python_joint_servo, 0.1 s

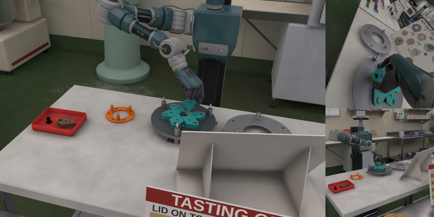R joints 113 46 -116 125 89 -38 13, 427 -8 85, 1 -1 -100, 40 92 -1, 27, tips 15 18 124, 15 75 125, 6 45 62, -10 43 55, -22 42 51. Torso joints 630. Base. Camera 1509 176 718, -82 -23 -52, -28 96 2
arm.servo_j([1.970, 0.797, -2.024, 2.179, 1.560, -0.661, 0.226])
arm.gripper.move(0.027)
arm.move_thumb(0.015, 0.018, 0.124)
arm.move_index(0.015, 0.075, 0.125)
arm.move_middle(0.006, 0.045, 0.062)
arm.move_ring(-0.010, 0.043, 0.055)
arm.move_little(-0.022, 0.042, 0.051)
torso.move(0.630)
base.move(0.000, 0.000, 0.000)

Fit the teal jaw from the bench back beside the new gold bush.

arm.servo_j([1.957, 0.779, -2.026, 2.153, 1.593, -0.677, 0.233])
arm.gripper.move(0.012)
arm.move_thumb(0.016, 0.038, 0.120)
arm.move_index(0.017, 0.056, 0.121)
arm.move_ring(-0.010, 0.043, 0.056)
arm.move_little(-0.021, 0.041, 0.051)
